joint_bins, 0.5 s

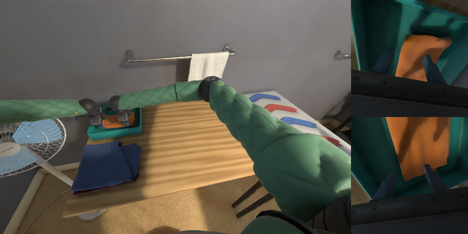R joints 80 8 -101 81 62 -72 -9, 845 178 850, 33 0 -94, 94 -1 33, 60. L joints 95 49 -122 98 -110 50 149, 846 332 849, 33 0 -94, 94 -1 33, 60. Torso joints 729. Base. Camera 148 -12 1492, 71 -15 -69, -21 -98 1

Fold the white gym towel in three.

138 139 135 153 133 114 134 140 143 136 130 148 132 143 133 139 129 128 128 128
